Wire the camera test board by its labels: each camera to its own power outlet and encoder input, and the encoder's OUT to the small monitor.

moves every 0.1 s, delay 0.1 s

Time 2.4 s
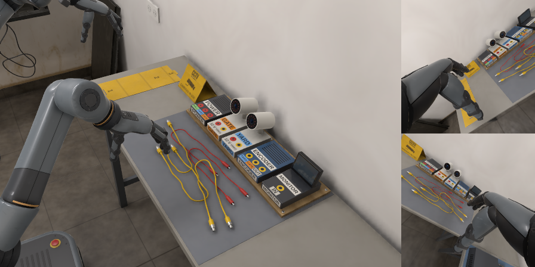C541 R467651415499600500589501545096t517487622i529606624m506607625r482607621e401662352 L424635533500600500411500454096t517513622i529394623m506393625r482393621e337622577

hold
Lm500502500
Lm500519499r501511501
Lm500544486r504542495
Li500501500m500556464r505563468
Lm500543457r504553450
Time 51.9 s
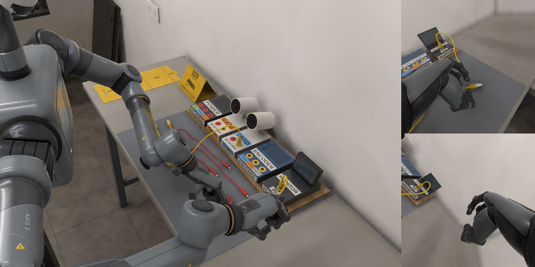C541 R548674378559581501568450554013t517526608i526566609m506544575r487540567e443621305 L511717423498591460401493488012t517473607i526434609m506456575r487460567e441668518

hold
R500500500 L500500500
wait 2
L502503499
L504508498500501500500
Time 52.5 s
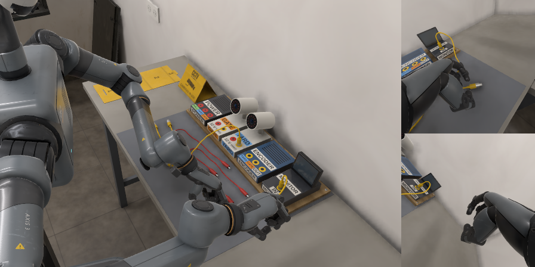C541 R548674378559581501568450554013t517526608i526566609m506544575r487540567e443621305 L511718422499591460401493488012t517473607i526434609m506456575r487460567e441669518

L507513497500502500500
L509516496500503500500
L507517497
L504515498
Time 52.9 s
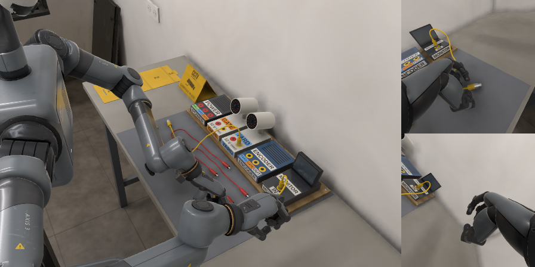C541 R548674378559581501568450554013t517526608i526566609m506544575r487540567e443621305 L514724421497592460401493491012t517473607i526434609m506456575r487460567e442670515

L501511500
L500507501
L500503500
L500502500
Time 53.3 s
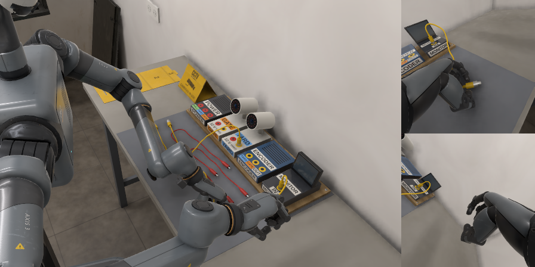C541 R548674378559581501568450554013t517526608i526566609m506544575r487540567e443621305 L515727421497591460401493491012t517473607i526434609m506456575r487460567e442671513

hold
Lt500498501i500503500
Lt500496501i499505500
hold
Lt500496500i499505500
Lt500497500i500505500
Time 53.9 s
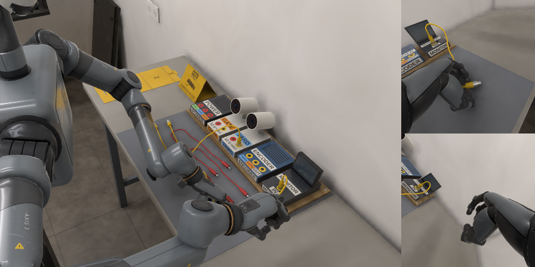C541 R548674378559581501568450554013t517526608i526566609m506544575r487540567e443621305 L515727421497591460401493491008t517472607i525438609m506456575r487460567e442672513

Lt500497500i500505500
Lt500497500i500503500
Li500499500
Lt500498499i500504498
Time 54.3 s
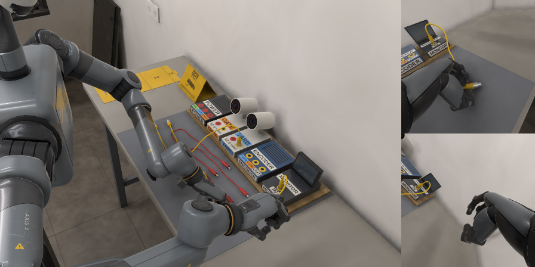C541 R548674378559581501568450554013t517526608i526566609m506544575r487540567e443621305 L515727421497591460401493491004t518470607i525443609m506456575r487460567e442672513

Lt500492497i499510495m500500497r500500497
Lt501487494i499515491
Lt502485494i499514491m500500497r500500497
Li499513492m500500497r500500497
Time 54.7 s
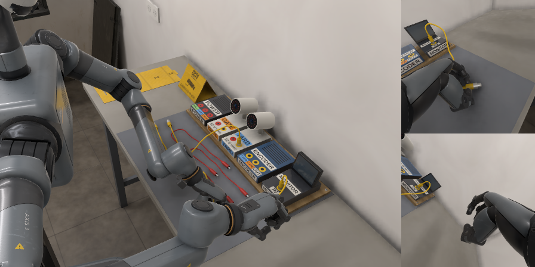C541 R548674378559581501568450554013t517526608i526566609m506544575r487540567e443621305 L515728421497591460401493491001t517469607i525445608m506456573r487460565e442672513

Lm500500497r500500497
Li499513492m500500497r500500497
Lt503485494i499514492m500500497r500500497
hold
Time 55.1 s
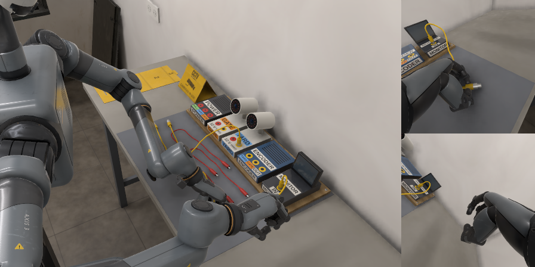C541 R548674378559581501568450554013t517526608i526566609m506544575r487540567e443621305 L515727421497591460401493491001t517468607i525446608m506456569r487459561e442672513

Lm500500497r500499497
L501500501
L501497501t503484493i499514491m500500497
L501490501m500499498r500499499e504494504
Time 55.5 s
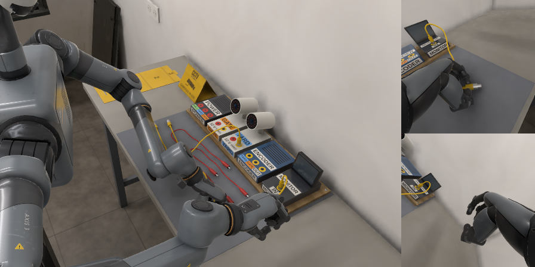C541 R548674378559581501568450554013t517526608i526566609m506544575r487540567e443621305 L515727421497591460401493491001t516468607i525446609m506456566r487459558e442672513

L500482501500501500500t503488496i499511494m500499498r500499499e506491506
L501476503501501499500t503492498i500507497r500499499e506489507
L503473506504502497500e507486508
L506473512508504494500t503492497i499508496
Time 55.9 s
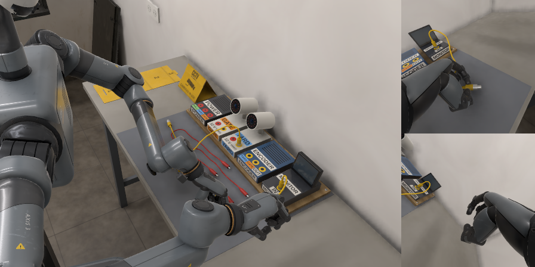C541 R548674378559581501568450554013t517526608i526566609m506544575r487540567e443621305 L515721422497592460401494492001t515468608i525446609m506455564r486458557e443668516

L510477520513506491500
L515482527518508488500
L518487533521509485500
L519489536523510484500
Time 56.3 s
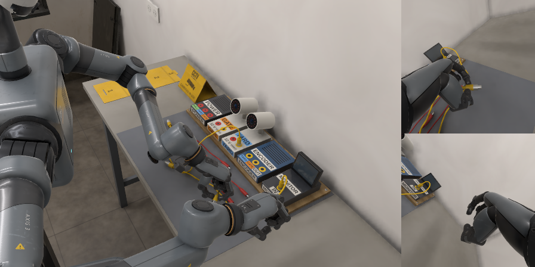C541 R548674378559581501568450554013t517526608i526566609m506544575r487540567e443621305 L519711430507597478400507500001t515468608i525446610m506455564r486457556e447661520

L518490536524511483500e503478514
L519490536524511483500e502478514
R500500500 L519490536523510483500e499481514
L519491537523510483500
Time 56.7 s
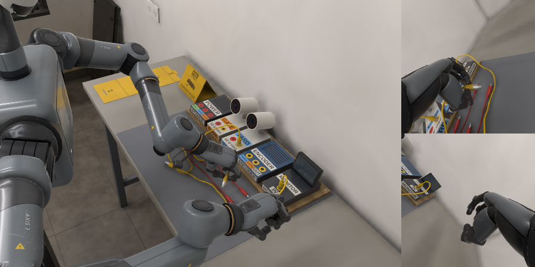C541 R548674378559581501568450554013t517526608i526566609m506544575r487540567e443621305 L528706447529595510406527522001t515468608i525446610m506455564r486457556e448652526

L519491537524511483500
L519492536523511483500
L519492535522510484500
L519495534518508487500t503491496i499509494e495490509
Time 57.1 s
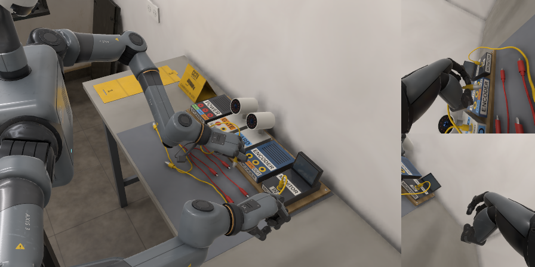C541 R548674378559581501568450554013t517526608i526566609m506544575r487540567e443621305 L537701463554577534419536547001t515468608i525446610m506455564r486457556e446646532

L520498531514506490500t503492497i500508495e497490507
L519500525508504494500
L516502519504502497500
L512502513
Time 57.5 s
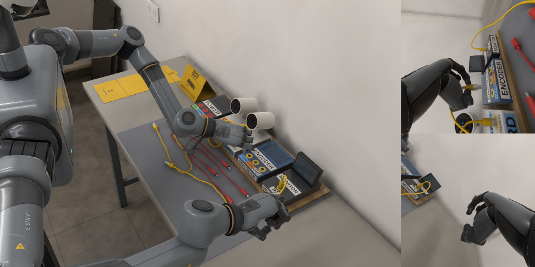C541 R548674378559581501568450554013t517526608i526566609m506544575r487540567e443621305 L544699476567560543429535562001t516468608i525446609m506455564r486457556e444642535

L507502507
L503501503
L501500501
hold
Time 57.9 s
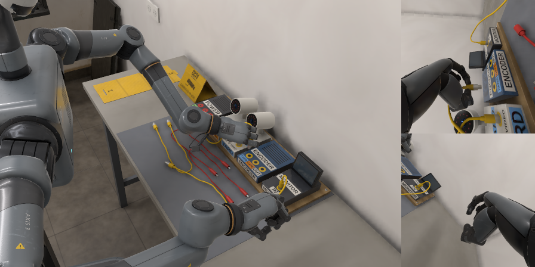C541 R548674378559581501568450554013t517526608i526566609m506544575r487540567e443621305 L549700481569558544431535563001t516468608i525446610m506455564r486457556e443643535

hold
L500500501
hold
L500500500
hold
L500501500
L500505499
L499511498
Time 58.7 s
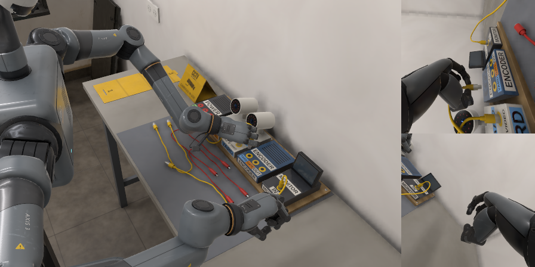C541 R548674378559581501568450554013t517526608i526566609m506544575r487540567e443621305 L549700481569558544431535563001t516468608i525446610m506455564r486457556e443643535

L498515498499500500500
L499516499
L500513499499500501500
L502508500e503501497
